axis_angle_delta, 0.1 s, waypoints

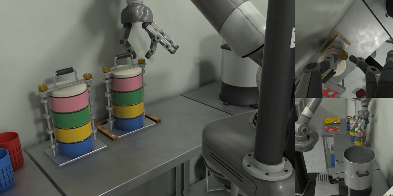R 614 128 271, -3 -5 -100, -62 -78 6, 32, tips 0 -29 176, 30 125 157, 0 27 178, -30 125 157. Camera -450 570 559, 85 -37 -38, -41 -91 -4

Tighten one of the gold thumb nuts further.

position: -0.2 0.0 -0.5; rotation: -0.70 0.47 -0.54 0.4; gripper: 2.6; thumb: 0.0 0.4 -0.1; index: 0.0 -0.2 0.2; middle: 0.0 -0.5 -0.1; ring: 0.0 -0.2 0.2
